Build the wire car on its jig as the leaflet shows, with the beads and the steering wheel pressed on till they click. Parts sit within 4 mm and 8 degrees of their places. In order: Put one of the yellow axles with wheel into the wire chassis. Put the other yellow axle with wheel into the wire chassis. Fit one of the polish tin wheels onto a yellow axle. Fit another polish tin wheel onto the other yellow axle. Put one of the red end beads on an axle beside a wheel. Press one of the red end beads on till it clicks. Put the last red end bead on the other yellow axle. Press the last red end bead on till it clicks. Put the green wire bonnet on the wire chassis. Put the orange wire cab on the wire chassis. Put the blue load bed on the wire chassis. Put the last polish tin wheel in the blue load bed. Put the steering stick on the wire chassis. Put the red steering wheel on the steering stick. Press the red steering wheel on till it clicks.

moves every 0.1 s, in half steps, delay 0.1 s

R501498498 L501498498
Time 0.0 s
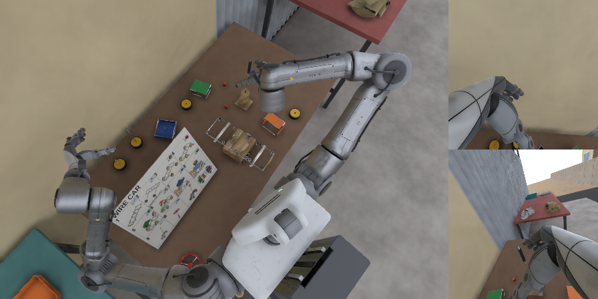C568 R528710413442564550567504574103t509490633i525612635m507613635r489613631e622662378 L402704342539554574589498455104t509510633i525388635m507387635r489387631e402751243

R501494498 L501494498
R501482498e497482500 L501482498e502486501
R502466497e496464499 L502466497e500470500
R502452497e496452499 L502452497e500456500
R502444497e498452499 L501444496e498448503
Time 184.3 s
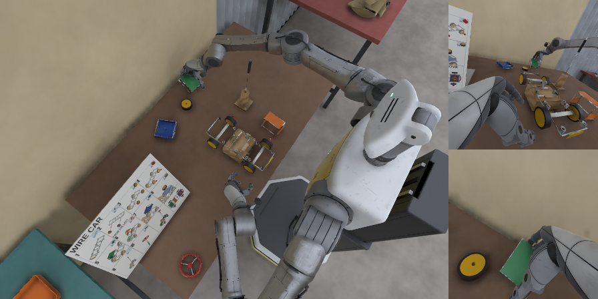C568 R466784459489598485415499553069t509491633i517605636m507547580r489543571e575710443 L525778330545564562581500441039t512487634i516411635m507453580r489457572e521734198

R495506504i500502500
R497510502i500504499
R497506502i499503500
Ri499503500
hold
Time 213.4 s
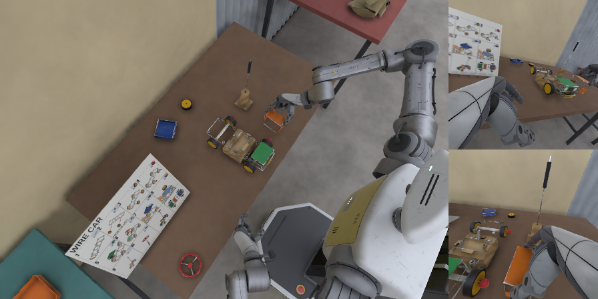C568 R564770401466587464430503572058t511501634i516603636m507548568r489547560e678691415 L534778287545564562581500441039t512487634i516411635m507453580r489457572e529734155

R473426470502534499500t499509500
R471418467502538499500t499509500
R469416468502538499500t499508500
R469418468502538499500t499508500
R470418465500538500500t499508501
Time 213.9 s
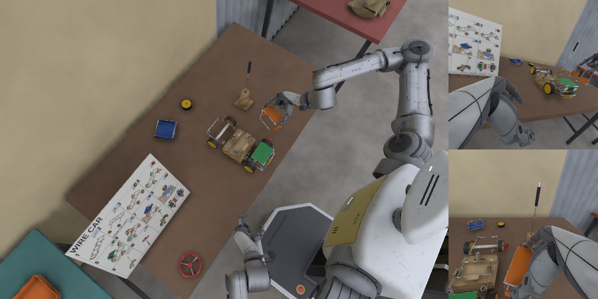C568 R557751394457587476455502589058t511502634i516603636m507548568r489547560e668694418 L534778287545564562581500441039t512487634i516411635m507453580r489457572e529734155

R471422464500538500500t499508501
R472434466502538499500t499508501
R470450465500538497500t499509500
R468468467500538497500t499509500e362514502
R468484467500538497500t498508500e365502495
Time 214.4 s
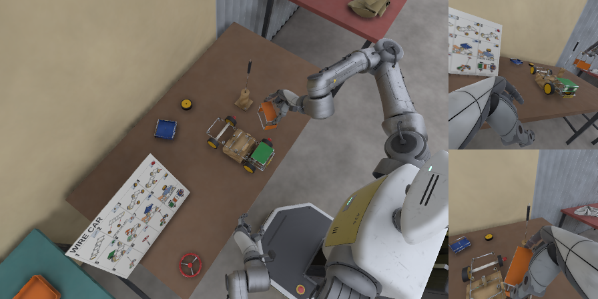C568 R549735387451587492488503599058t511502634i516603636m507548568r489547560e639698421 L534778287545564562581500441039t512487634i516411635m507453580r489457572e529734155

R468496467502538499500t498508500e369494487
R468510464500538497500t498508501i501492502e373472482
R470520465500538497500t498508501e374434474
R469528468500538497500t498509500i500491501e377418469
R470536470500538497500t498509500i500491501e384430457
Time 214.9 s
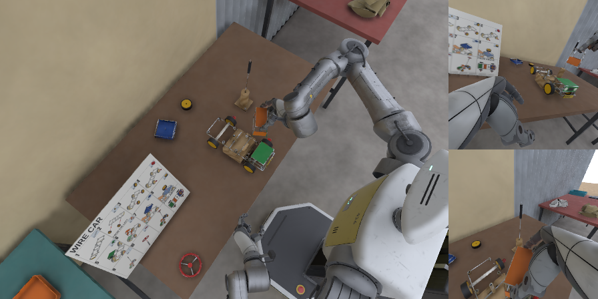C568 R541737380451587508521503598058t510501634i517603637m507548568r489547560e608688416 L534778287545564562581500441039t512487634i516411635m507453580r489457572e530734154

R471538471500538497500t498510500e390458449
R471540471502540499500t498510500i500492501e398478446
R471544471500538500500t498510500e410494445 Le497502502
R470546470499536498500t498509500e421506446
R477548475499530498500t498509500e440514455
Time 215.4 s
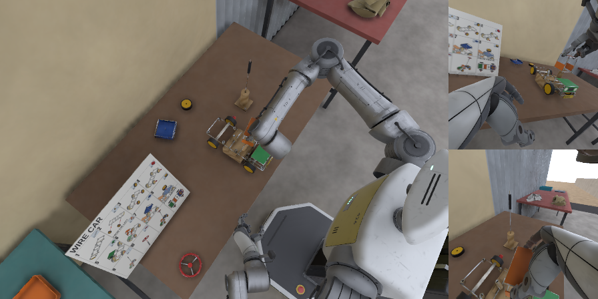C568 R534746373457587524550502586058t511502634i517603636m507548568r489547560e587682405 L534778287545564562581500441039t512487634i516411635m507453580r489457572e530733155

R487546485500518500500t498509500e459508468
R499542496498508501500t498509500e476506481
R503520500t498509500
Rt498509501
Rt498509501
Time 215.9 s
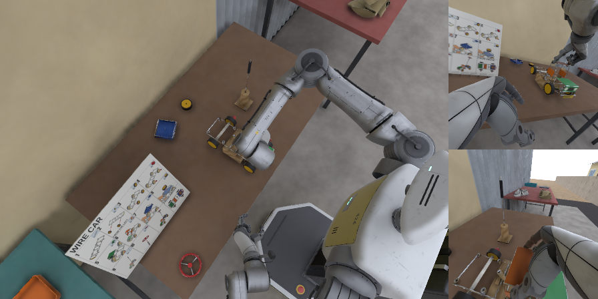C568 R530757370461587530563502577058t511501633i517603636m507548568r489547560e577684397 L534778286545564562581500441039t512487634i516411635m507453580r489457572e530734155

Rt498509501
R502498499499500498500t498510500
R503500500495498496500t498510500e499492498
R503504500t498509500e499484498
Rt498509500e498482497
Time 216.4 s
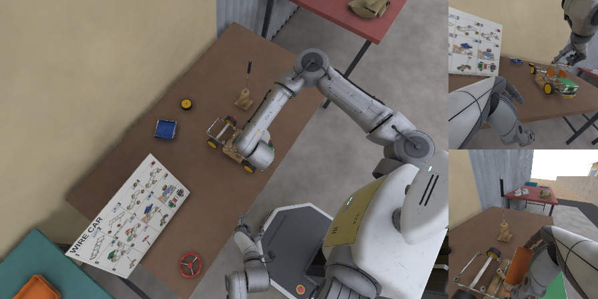C568 R530758370462588527562503578058t511502634i517603636m507548568r489547560e577682397 L534778286545564562581500441039t512487634i516411635m507453580r489457572e530734154

R503504500t498509500e491486492
R503508500t498509500e491488492
R503508500t498509500e490488490
R503510500t498509501e492492493
R503506500t498509501e494490492
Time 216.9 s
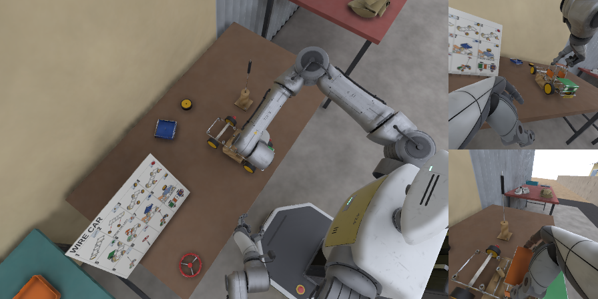C568 R530760370462589527562503578058t511502633i517603636m507548568r489547560e576679396 L534778286545564562581500441039t512487634i516411635m507453580r489457572e530734154

R503510500t498509501e491490492
R504510499t498509500e494494492
Rt498509500
R504502499499500498500t498509500
R501494502t498509500
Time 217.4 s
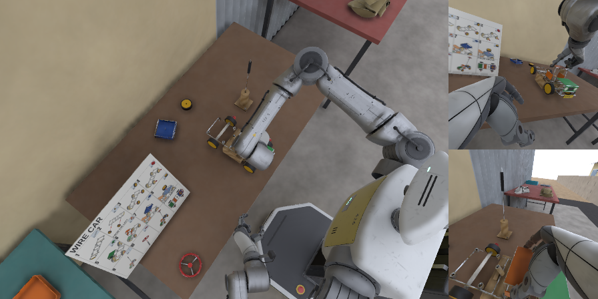C568 R530762370462589527562503578058t511502634i517603636m507548568r489547560e574677394 L534778286545564562581500441039t512487634i516411635m507453580r489457572e529735154

Rt498509500
Rt498509500
Rt498509500
Rt498509500
Rt498508501i500492501
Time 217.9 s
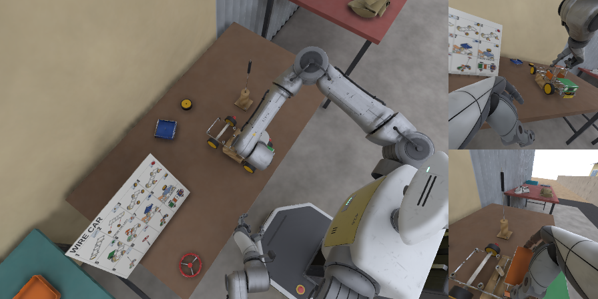C568 R530762370463589527562503578058t511502633i517603636m507548568r489547560e575677394 L534778287545564562581500441039t512487634i516411635m507453580r489457572e529735154

Rt499504501i500497501
Rt500501500i500501500
Rt500500499
Rt500499499
Rt500499500i500501500
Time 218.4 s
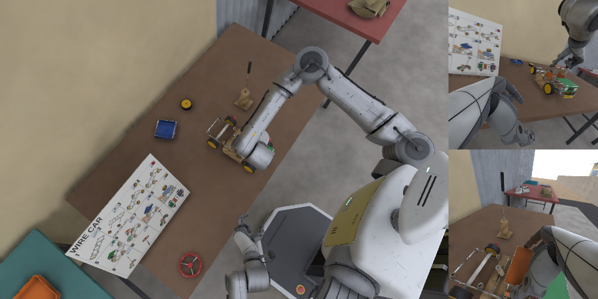C568 R530762370463589527562503578060t510501633i517605636m507548568r489547560e575677394 L534778286545564562581500441039t512487634i516411635m507453580r489457572e529735154

Rt499498500
Rt499494500i500504499m500500502r500499502
Rt499491500i500505499m500499506r500498505
Rt499494501m500500506r500499506
Ri500502499m500500507r500499506
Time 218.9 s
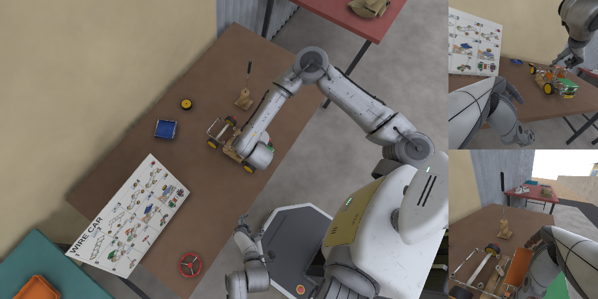C568 R530762370463589527562503578071t509492633i517610635m507547572r489545564e575677394 L534778286545564562581500441039t512487634i516411635m507453580r489457572e529735154

Rm500500506r500499505
Ri499501499m500499505r500498504
hold
Ri500504499
Rr500500501
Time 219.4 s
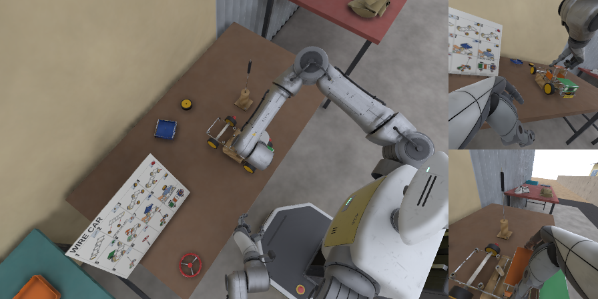C568 R530762370463589527562503578068t509492633i516606636m507547580r489543571e575677394 L534778286545564562581500441039t512487634i516411635m507453580r489457572e529735154

hold
R508482497e499478496
R515460494e500450490
R516442495e503426488
R514438505501498502500e512418489
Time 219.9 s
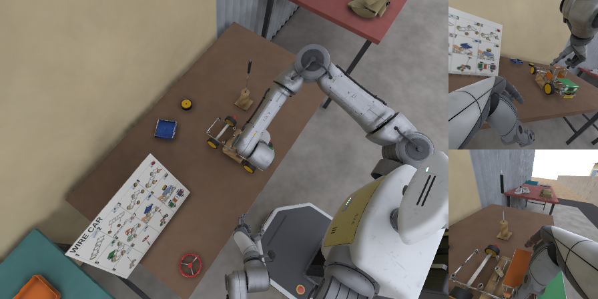C568 R532757369462589527562503578070t509492633i517610635m507547580r489543571e575668393 L534778287545564562581500441039t512487634i516411635m507453580r489457572e529735154

R494454532501492502500e522440503
R471478561501488504500e533474521
R454496583502486506500e536490528
R454502589502484506500
R452500587503482508500
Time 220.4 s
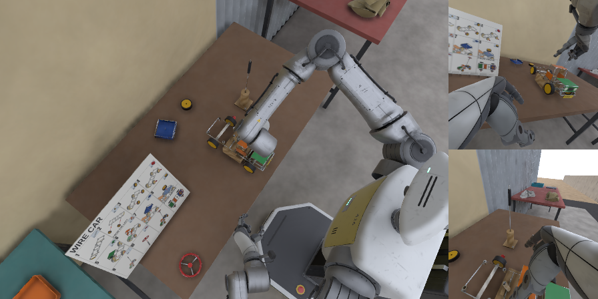C568 R527750380458587525556504583071t509492633i517610635m507547580r489543571e581660396 L534778287545564562581500441039t512487634i516411635m507453580r489457572e529735154

R453498584503482508500e535514531
R459500575505484506500
R466500565504488505500
R479500543502492503500
hold
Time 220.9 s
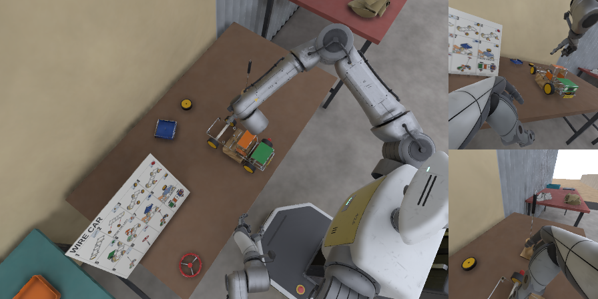C568 R514750401451585520544504590071t509492633i517610635m507547580r489543571e589662402 L534778287545564562581500441039t512487634i516411635m507453580r489457572e529735154

hold
R502498499500500503500
hold
R503500500
B501504500
